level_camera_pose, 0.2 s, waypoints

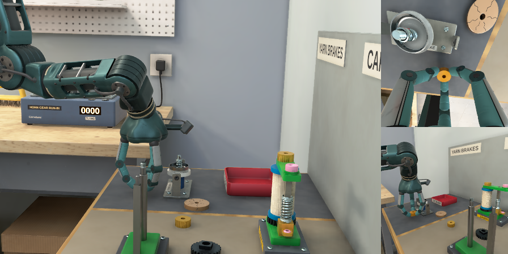R -92 332 1025, 0 100 0, -40 0 -92, 24, tips 0 -21 152, 17 10 152, -17 10 152. Camera 365, 1 20 98, 100 -3 0
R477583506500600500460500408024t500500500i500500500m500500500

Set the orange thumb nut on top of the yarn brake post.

R481575509500600500473500404009t500515493i479488488m521488488
